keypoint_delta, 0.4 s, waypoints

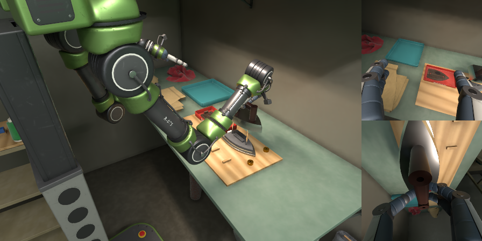R 268 508 897, -24 87 44, -88 -1 -47, 20, tips 0 -18 144, 12 19 146, -12 19 146. L -44 387 1140, 65 58 50, 61 -1 -79, 126, tips 0 75 145, 12 -74 147, -12 -74 147. Base. Camera 1646, -2 55 84, 100 4 0

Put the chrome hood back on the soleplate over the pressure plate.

R490535499483500492509499505t500527486i500476489m500478491 L500500500500500500500500500 B500500500
